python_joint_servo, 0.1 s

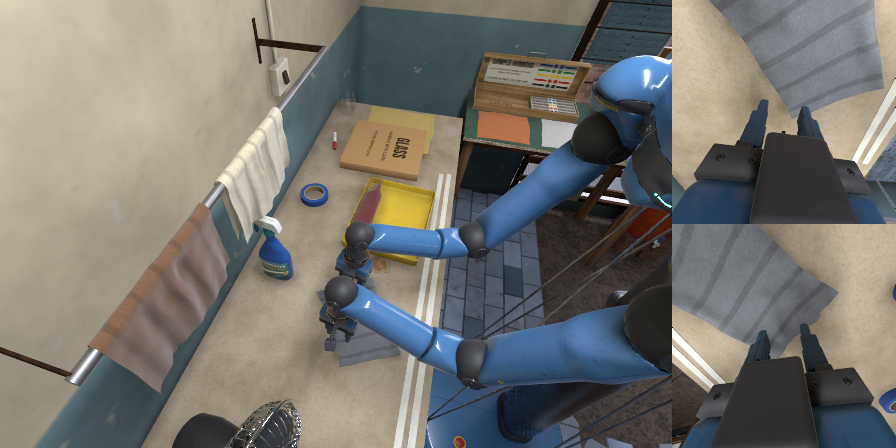R joints -20 25 82 1 -102 -58, 566 -36 924, 7 5 -100, 98 -20 6, 44. L joints -11 22 86 2 -107 -90, 562 118 926, 2 -4 -100, -98 19 -3, 44. Torso joints 742. Base. Camera 456 525 1845, 18 -64 -75, -97 -25 -1
right.servo_j([-0.344, 0.433, 1.426, 0.024, -1.778, -1.017])
right.gripper.move(0.044)
left.servo_j([-0.185, 0.389, 1.504, 0.035, -1.861, -1.570])
left.gripper.move(0.044)
torso.move(0.742)
base.move(0.000, 0.000, 0.000)

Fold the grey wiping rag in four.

right.servo_j([-0.353, 0.390, 1.492, 0.031, -1.795, -0.882])
left.servo_j([-0.201, 0.408, 1.474, 0.038, -1.855, -1.677])
